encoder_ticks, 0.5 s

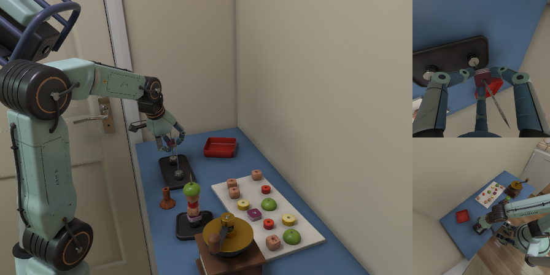R joints -32 -14 117 -6 41 -3, 376 217 90, 35 25 -90, 73 53 43, 31, tips 0 -22 145, 21 14 146, -20 12 145. Torso joints 84. Base. Camera -15 -738 605, 43 79 -44, 86 -51 -5
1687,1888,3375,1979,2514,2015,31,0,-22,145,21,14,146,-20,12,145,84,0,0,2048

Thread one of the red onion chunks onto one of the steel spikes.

1701,1910,3436,1989,2422,2002,16,0,-20,145,17,7,144,-16,10,144,84,0,0,2048
